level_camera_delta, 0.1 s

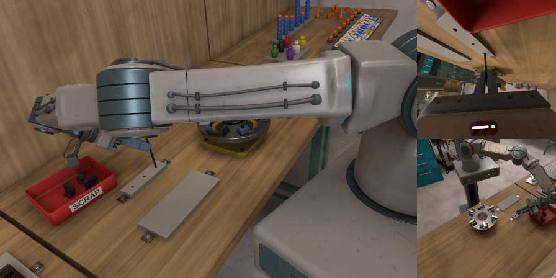R -202 452 677, 77 60 22, -42 22 88, 5. Base. Camera 525, -5 55 83, 100 10 0

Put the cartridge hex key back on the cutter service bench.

R498456503500500500496 B500500500
